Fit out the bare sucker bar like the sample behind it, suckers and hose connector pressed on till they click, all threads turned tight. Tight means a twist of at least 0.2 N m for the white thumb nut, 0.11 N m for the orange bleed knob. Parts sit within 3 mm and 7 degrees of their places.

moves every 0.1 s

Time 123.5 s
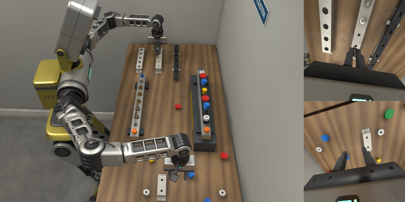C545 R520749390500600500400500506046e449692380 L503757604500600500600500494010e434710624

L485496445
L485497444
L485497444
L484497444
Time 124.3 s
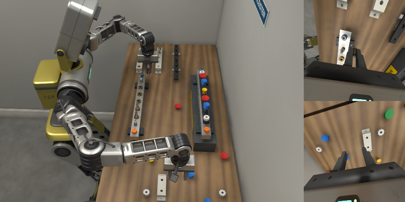C545 R520749390500600500400500506046e449692380 L490755556500600500600500493010e448711616

L485496444e534498474
L485496444e535496470
L485497445
L484498445
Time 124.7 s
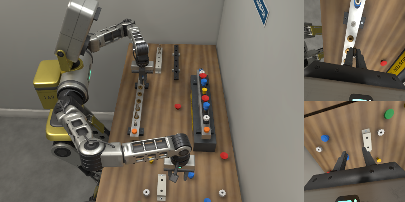C545 R520749390500600500400500506046e449693380 L483753533500600501600500493010e463710603

L485498447
L487500451
L490504464
L494507479
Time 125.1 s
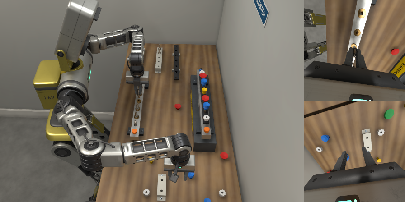C545 R520749390500600500400500506046e449692380 L478754514500600501600500493010e474710586

L498506491
hold
L500500500
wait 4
L501502501
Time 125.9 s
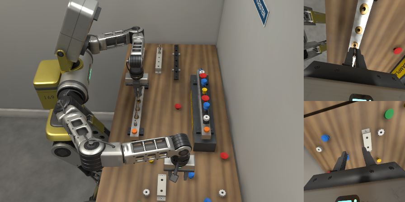C545 R520749390500600500400500506046e449692380 L477755513500600500600500493010e475711584

L501505502
L501508501
L500509500
L500510500
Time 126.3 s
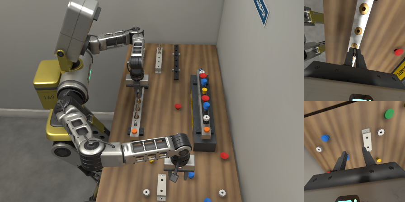C545 R520749390500600500400500506046e449692380 L478758514500600500600500494010e475712585

L500511500
L500511500
L500510500
L500507500
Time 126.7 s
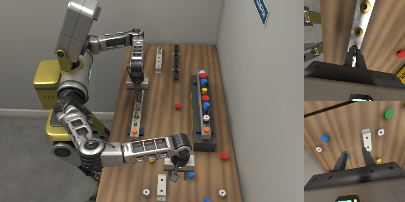C545 R520749390500600500400500506046e449692380 L478763514500600500600500494010e474715585

hold
hold
L500501500500500500513
hold
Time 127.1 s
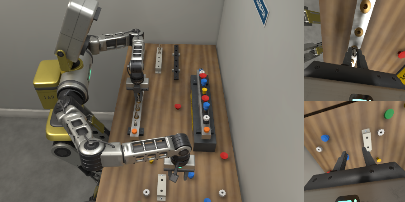C545 R520749390500600500400500506046e449692380 L478763514500600500600500494023e474715585

hold
hold
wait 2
L500484500
L500470502500500500509
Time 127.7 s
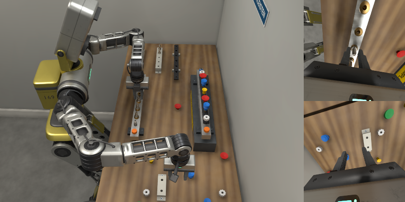C545 R520749390500600500400500506046e449693380 L478759514500600500600500494023e474714585

L503473511
L506485523
L510494537
L512499548
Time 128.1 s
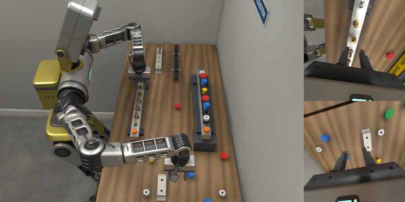C545 R520749390500600501400500506046e449692380 L481753525500600500600500494032e470710593

L513502553
L513502554
L514502554
L514503554e465497530
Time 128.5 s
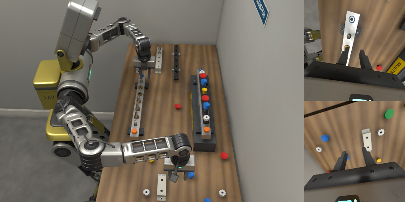C545 R520749390500600501400500506046e449692380 L487754548500600500600500494032e456711610

L514503554
L513503554
L513503553
L514503553
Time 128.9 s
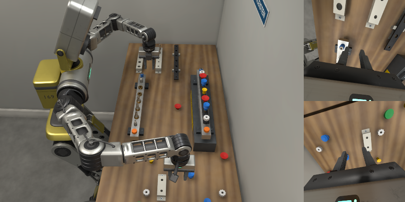C545 R520749390500600500400500506046e449692380 L493755571500600500600500494032e442710620

L514503553
L514502554
L514502554
L513503554
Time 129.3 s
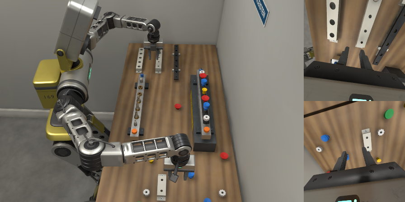C545 R520749390500600500400500506046e449692380 L499756594500600500600500494032e434710624

L513503553
L514503553
L514503553
L513504550
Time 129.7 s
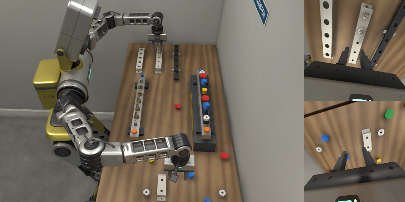C545 R520749390500600500400500506046e449692380 L505758617499600499600501494032e433710624

L511508541
L508512529
L505518515
L502522505e500501500
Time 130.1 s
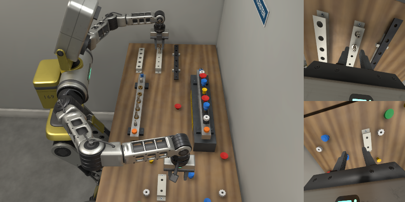C545 R520749390500600500400500506046e449692380 L508764628499600500600500493032e436711623

L500521500e500503500
L500514500e499503500
L500508499
hold
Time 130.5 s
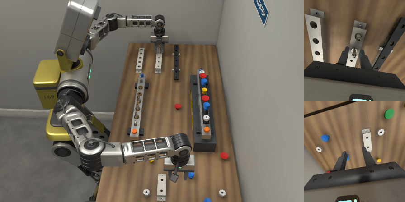C545 R520749390500600500400500506046e449692380 L508769628500600500600500493032e436712623

hold
hold
L500499500500500500468
hold
L500500500
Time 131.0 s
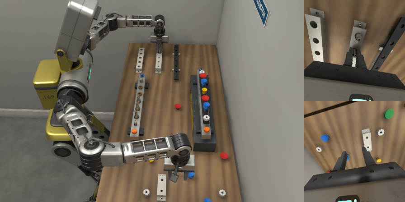C545 R520749390500600500400500506046e449692380 L508769628500600500600500493010e436712623

hold
hold
hold
L500484500
L500469498
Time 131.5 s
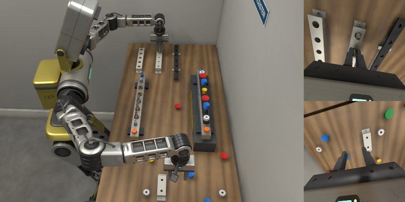C545 R520749390500600500400500506046e449692380 L508765628500600500600500493010e436712623

L497470489
L493481477
L489490462
L487494451
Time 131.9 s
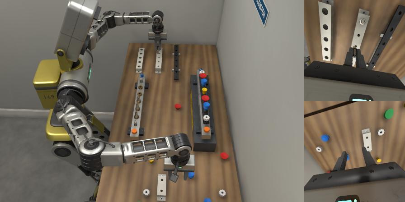C545 R520749390500600500400500506046e449692380 L504757616500600500600500493010e433709624

L485496446
L485496445
L484497445
L484497445
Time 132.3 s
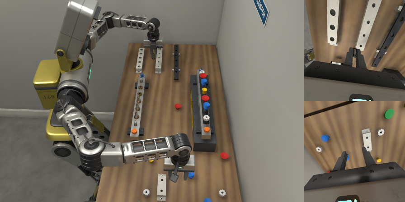C545 R520749390500600500400500506046e449692380 L497756593500600501600500494010e433710624

L485497445
L485497445e516498494
L485497445
L485497445
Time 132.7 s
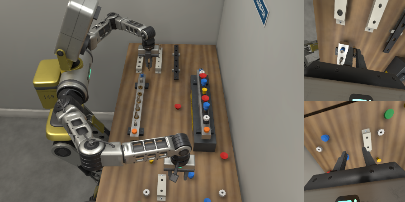C545 R520749390500600500400500506046e449692380 L491754569500600501600500493010e440709621

L485497445
L485496446
L484496446
L484497446
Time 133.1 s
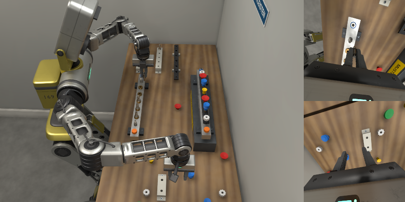C545 R520749390500600500400500506046e449692380 L484753546500600501600500493010e453710613

L485499448e535499467
L487501452e531498468
L490504465
L495506480
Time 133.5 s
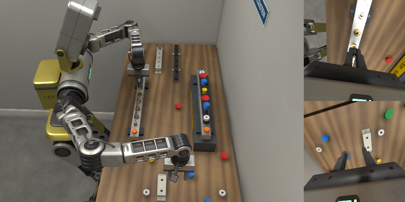C545 R520749390500600500400500506046e449692380 L479754528500600500600500493010e466710599

L498506492
hold
hold
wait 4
L500502500
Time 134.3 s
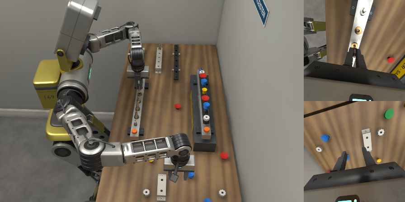C545 R520749390500600500400500506046e449692380 L478755527500600500600500493010e467711598

L501504500
L501507500
L500509500
L500510500
